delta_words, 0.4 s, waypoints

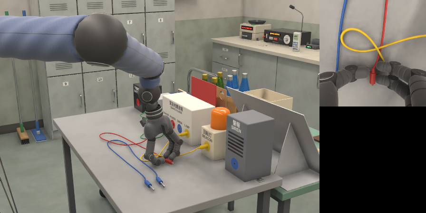R 11 615 1295, 20 98 4, 75 -18 64, 12, tips 0 -18 158, 15 16 160, -15 16 160. Camera 620, -1 30 95, 100 2 0

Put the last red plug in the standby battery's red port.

R right 1 down 2 tipaway 0 close 7t500505501i500492500m500502500
